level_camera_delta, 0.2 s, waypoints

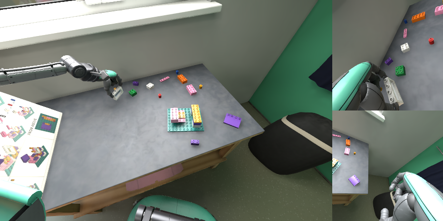R 351 151 136, 0 100 1, 21 -1 98, 28, tips 16 17 107, 16 76 108, 7 43 74, -10 40 66, -22 40 59. L -266 428 467, 0 100 0, -37 0 -93, 38, tips 15 -10 124, 14 -83 125, 7 -44 64, -10 -40 57, -21 -41 52. Base. Head 12 40. Camera 507, -4 79 61, 100 4 0

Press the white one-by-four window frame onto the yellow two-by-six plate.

R501500500500500500501t499500500i500500500m500500499r500500500l500500500 L554485482500494500485t501476496i503525496m500500499r500499499l500500499 B500500500
